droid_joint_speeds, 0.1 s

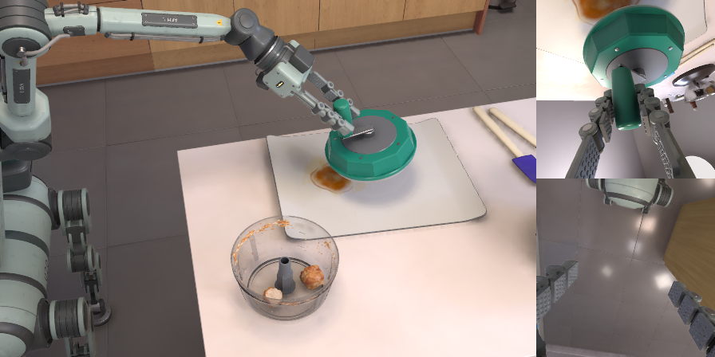R joints 150 12 -105 77 147 -103 64, 406 23 232, 0 0 -100, 0 100 0, 116. L joints 154 12 90 95 70 39 111, 273 807 162, 34 69 -64, -84 53 11, 28. Torso joints 236. Camera 1086 521 831, -71 13 -69, 20 98 -3

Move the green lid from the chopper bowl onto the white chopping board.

[-0.01, 0.02, -0.01, 0.04, -0.01, 0.03, 0.01, 0.00, -0.16, 0.03, 0.00, 0.21, 0.47, -0.02, -0.41, 1.00, 0.012]
